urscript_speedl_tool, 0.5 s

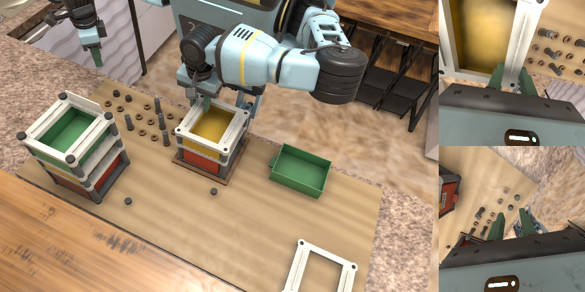R -332 647 737, 0 100 0, -34 0 94, 31. L -23 678 594, 0 100 -1, -91 0 42, 31. Base. Camera 845, 4 83 56, 100 -5 0

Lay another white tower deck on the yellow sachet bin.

speedl(in_tool([0.000, 0.000, 0.000, 0.00, 0.00, 0.00]), a=5) # right
rq_move(184) # right
speedl(in_tool([0.000, 0.000, 0.000, 0.00, 0.00, 0.00]), a=5) # left
rq_move(148) # left
set_base([0.000, 0.000, 0.000])
